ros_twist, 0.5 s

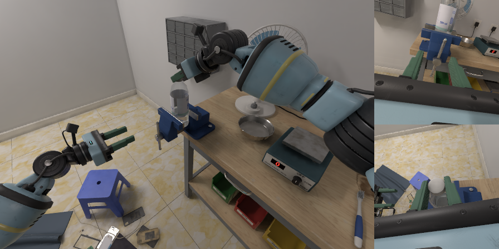R 722 73 271, 50 64 -58, 80 -60 1, 30. L 589 241 117, 70 -71 -6, -71 -70 0, 50. Camera 208 6 494, 76 6 -64, 7 -100 0

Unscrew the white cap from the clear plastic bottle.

right_twist: {linear: {x: 0.000, y: -0.001, z: 0.001}, angular: {x: -0.01, y: 0.00, z: 0.62}}
right_gripper: {position: 0.048}
left_twist: {linear: {x: 0.000, y: 0.000, z: 0.000}, angular: {x: 0.00, y: 0.00, z: 0.00}}
left_gripper: {position: 0.050}
